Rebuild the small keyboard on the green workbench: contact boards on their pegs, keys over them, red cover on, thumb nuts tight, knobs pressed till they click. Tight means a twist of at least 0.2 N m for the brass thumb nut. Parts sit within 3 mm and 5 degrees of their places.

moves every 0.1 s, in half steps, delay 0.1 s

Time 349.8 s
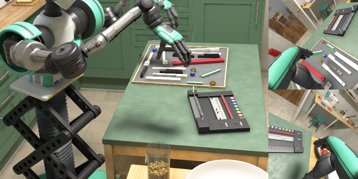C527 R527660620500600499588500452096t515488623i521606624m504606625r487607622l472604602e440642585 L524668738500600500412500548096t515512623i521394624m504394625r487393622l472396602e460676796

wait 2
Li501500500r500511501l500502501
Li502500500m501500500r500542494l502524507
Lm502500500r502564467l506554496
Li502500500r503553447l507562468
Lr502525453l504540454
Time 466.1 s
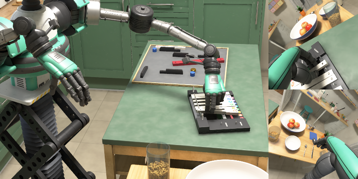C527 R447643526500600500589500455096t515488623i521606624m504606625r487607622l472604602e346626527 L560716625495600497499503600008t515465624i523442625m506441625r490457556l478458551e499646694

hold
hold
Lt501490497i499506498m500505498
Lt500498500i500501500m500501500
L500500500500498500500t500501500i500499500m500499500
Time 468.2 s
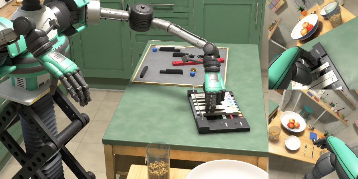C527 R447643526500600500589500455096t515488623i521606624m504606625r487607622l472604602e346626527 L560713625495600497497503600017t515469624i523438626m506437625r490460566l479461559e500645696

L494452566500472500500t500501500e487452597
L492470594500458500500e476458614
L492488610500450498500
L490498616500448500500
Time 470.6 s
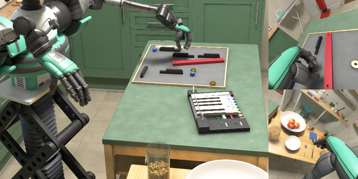C527 R447643526500600500589500455096t515488623i521606624m504606625r487607622l472604602e346626527 L549705760501600499420501441020t515471624i524436626m507435625r490460566l479461560e445641762

L490500612502448502500
L490502610502448500500
L492506608502450500500
L493512600500454502500
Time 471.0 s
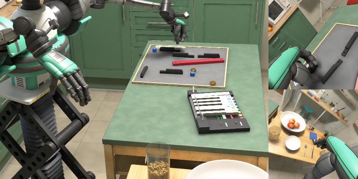C527 R447643526500600500589500455096t515488623i521606624m504606625r487607622l472604602e346625527 L546706784501600500448500415020t515471624i524436626m507435625r490460566l479461560e448639761

L494518586500460502500
L496528566502468500500
L498532546502476500500
L500530526502488500500
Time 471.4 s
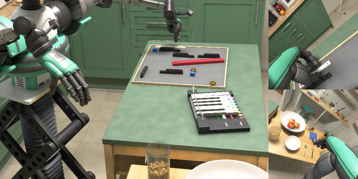C527 R447643526500600500589500455096t515488623i521606624m504606625r487607622l472604602e346625527 L545711801500600500473500404020t515471624i524436626m507435625r490460566l479461560e458637758

L499524510502496500500
L500514502
hold
hold
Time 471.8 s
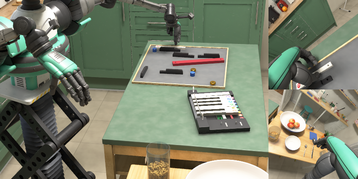C527 R447643526500600500589500455096t515488623i521606624m504606625r487607622l472604602e346625527 L545715804500600500477500403020t515471624i524436626m507435625r490460566l479461560e463636756

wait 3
L500500498
hold
hold
L498512500
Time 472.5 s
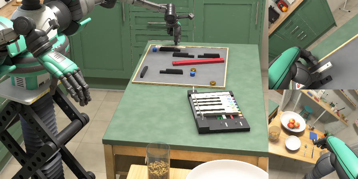C527 R447643526500600500589500455096t515488623i521606624m504606625r487607622l472604602e346625527 L545715803500600500476500403020t515471624i524436626m507435625r490460566l479461560e463636756

L496524502
L498526502
L500522502
L500518500
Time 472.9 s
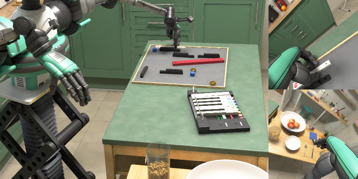C527 R447643526500600500589500455096t515488623i521606624m504606625r487607622l472604602e346625527 L545720804500600500476500403020t515471624i524436626m507435625r490460566l479461560e464636755

L500514500
hold
hold
L498500500
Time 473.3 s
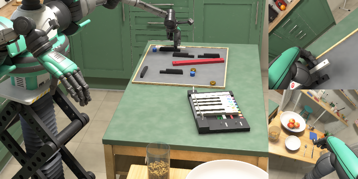C527 R447643526500600500589500455096t515488623i521606624m504606625r487607622l472604602e346625527 L545722804500600500477500403020t515471624i524436626m507435625r490460566l479461560e467636753

Lt500495500i500506500m500504500
hold
Lt500495500i500506500m500505500
Lt500495500i500506500m500505500
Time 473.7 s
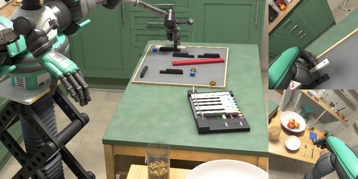C527 R447643526500600500589500455096t515488623i521606624m504606625r487607622l472604602e346625527 L545722804500600500477500403013t515467625i524440626m507439625r490460566l479461560e466636753

Lt499500500i499501500
Lm500505500
Lt500492498i499506498m499502499r500500499
Lt502485495i499508497m499504497r500500497l501500498
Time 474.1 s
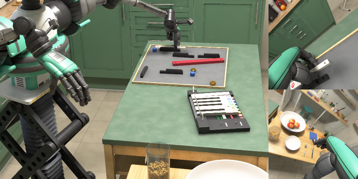C527 R447643526500600500589500455096t515488623i521606624m504606625r487607622l472604602e346625527 L545722804500600500477500403011t515468625i524441626m507442626r490460566l479461560e466636753

Lt502479492i498510496m499506496
Lt502481493r500500497l501500497
Li498510497r500500497l501500497
Lm500508497r500500497
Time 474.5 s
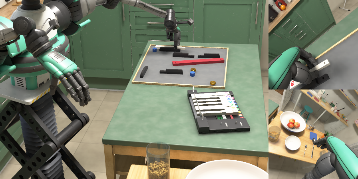C527 R447643526500600500589500455096t515488623i521606624m504606625r487607622l472604602e346625527 L545722804500600500477500403008t514465624i523442626m506441625r490460563l479461557e466636753

Lt503483494r500500497l500500498
Li498511496r500500497l500500498
hold
L500490500m499508496r500499497l500499498
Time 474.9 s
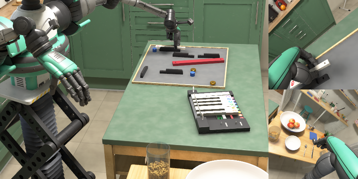C527 R447643526500600500589500455096t515488623i521606624m504606625r487607622l472604602e346625527 L545722804500600500477500403008t515465624i524443626m507441625r491460559l479461554e466636753

L500472500
L501452488500504500500
L501434466500514500500r499499499l500499499
L503434440500526500500
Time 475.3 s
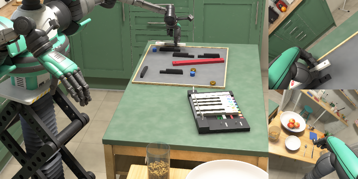C527 R447643526500600500589500455096t515488623i521606624m504606625r487607622l472604602e346625527 L545715802500600500474500403008t515465624i524443626m507442625r491459557l479460552e463636756

L508448414500538500500
L511468397500546500500t503482494r500499499l500499499
L512486389500550500500
L512496387500552500500
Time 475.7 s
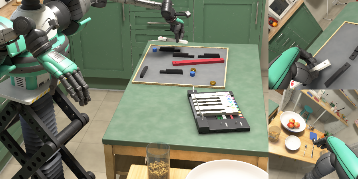C527 R446643526500600500589500455096t515488623i521606624m504606625r487607622l472604602e346625527 L547705783500600501448501414008t515465624i524443626m507442625r490458556l478459551e451637761

L510500386500552502500
L510502386500552502500
L510500386500550500500
L510500386500550500500
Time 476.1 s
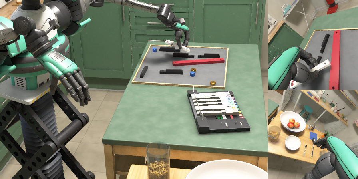C527 R447643526500600500589500455096t515488623i521606624m504606625r487607622l472604602e346625527 L549705757500600502418501443008t515465624i524443626m507442625r490458556l478458551e448637762

L510500388498550500500
L512500389498550500500
L510500388500550500500
L510500388500552500500t504482494r500499500
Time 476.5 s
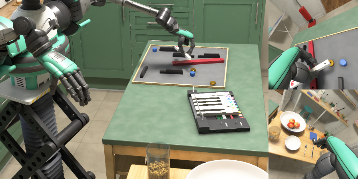C527 R447643526500600500589500455096t515488623i521606624m504606625r487607622l472604602e346625527 L551705736501600502404501472008t515465624i524443626m507442625r490458556l478458551e450636761

L510500388500550500500
L510500388498550500500
L510500386498550500500
L510500388500550500500
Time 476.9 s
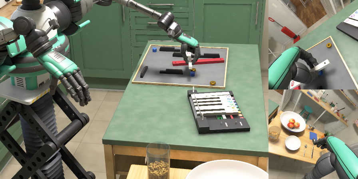C527 R447643526500600500589500455096t515488623i521606624m504606625r487607622l472604602e346625527 L553705712502600501400501509008t515465624i524443626m507442625r490457556l478458551e458634758

L512498389500550498500
L512498391498550498500
L510500390498550500500
L510500390500550500500e562490453
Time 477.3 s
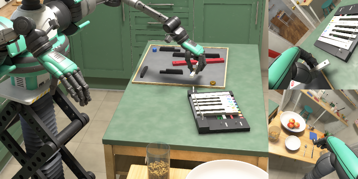C527 R447643526500600500589500455096t515488623i521606624m504606625r487607622l472604602e346625527 L555706688502600501411502545008t515465624i524443626m507442625r490457556l478458551e469634752

L510498388500550498500e561484447
L512496389498548498500e557490443
L510500390500548500500
L510500390500550500500
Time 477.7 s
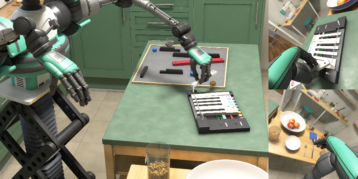C527 R447643526500600500589500455096t515488623i521606624m504606625r487607622l472604602e346626527 L558706665503600499433502574008t515465624i524443626m507442625r490457556l478458551e482632741

L510498388498550498500
L510498390498550498500
L510500390500550498500
L509502396500548498500
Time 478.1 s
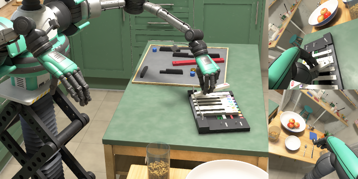C527 R447643526500600500589500455096t515488623i521606624m504606625r487607622l472604602e346626527 L560705641503600498464502593008t515465624i524443626m507442625r490457556l478458551e493634724

L509506404498542500500t504482494i497512496e528524394
L507510420498536500500
L506516436498530498500
L502526458500520498500
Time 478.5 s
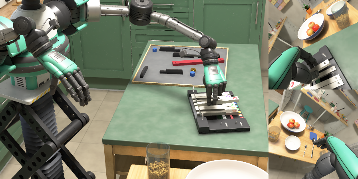C527 R447643526500600500589500455096t515488623i521606624m504606625r487607622l472604602e346625527 L562708620502600497496503600008t515466624i524443626m507442625r490457556l478458551e500642697

L502526478500510498500
L501520494
L500508500
L500502500
